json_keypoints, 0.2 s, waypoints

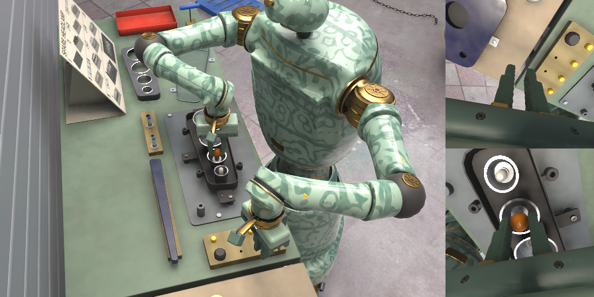R 387 -19 93, 0 0 -100, 83 -56 0, 23. L 541 339 172, 0 0 -100, -14 -99 0, 15. Base. Camera 967 732 1083, -43 -54 -72, -78 62 0
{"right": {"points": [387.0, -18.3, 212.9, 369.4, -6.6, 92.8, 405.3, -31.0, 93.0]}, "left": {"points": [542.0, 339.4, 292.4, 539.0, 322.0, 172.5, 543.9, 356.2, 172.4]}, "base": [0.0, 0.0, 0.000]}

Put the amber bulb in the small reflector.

{"right": {"points": [387.4, -18.1, 204.6, 372.1, -7.7, 84.5, 403.9, -29.3, 84.8]}, "left": {"points": [542.0, 339.3, 292.6, 539.0, 321.9, 172.6, 543.9, 356.0, 172.5]}, "base": [-0.1, 0.0, 0.000]}
